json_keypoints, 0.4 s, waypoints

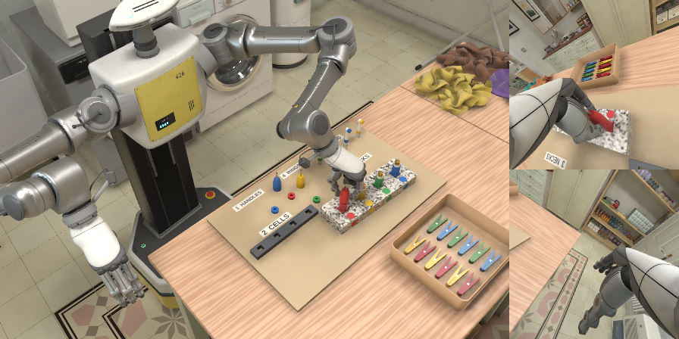R 553 -454 249, 0 1 -100, 99 -16 0, 104, tips 9 -10 133, 25 112 135, 7 113 135, -11 113 131. L 698 120 111, 0 -2 -100, -88 -47 1, 11, tips 15 -31 134, 17 -68 135, 7 -48 68, -11 -46 60. Base. Camera 1127 -573 1076, -51 45 -73, 71 71 -6
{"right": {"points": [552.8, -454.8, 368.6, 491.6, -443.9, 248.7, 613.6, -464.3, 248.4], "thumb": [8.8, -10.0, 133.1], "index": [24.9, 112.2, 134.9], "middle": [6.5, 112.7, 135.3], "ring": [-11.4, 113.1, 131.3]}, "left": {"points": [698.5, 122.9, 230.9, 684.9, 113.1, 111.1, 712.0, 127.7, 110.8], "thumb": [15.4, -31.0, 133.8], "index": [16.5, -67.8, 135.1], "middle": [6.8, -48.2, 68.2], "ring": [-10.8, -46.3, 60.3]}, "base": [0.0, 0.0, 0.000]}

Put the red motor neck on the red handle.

{"right": {"points": [552.8, -453.6, 369.3, 491.7, -442.9, 249.4, 613.7, -463.3, 249.2]}, "left": {"points": [703.3, 121.9, 229.9, 691.6, 123.5, 110.1, 710.2, 116.4, 109.8], "thumb": [16.4, -44.0, 130.9], "index": [18.5, -55.1, 131.3], "ring": [-10.7, -45.2, 61.3]}, "base": [0.0, -0.2, 0.000]}
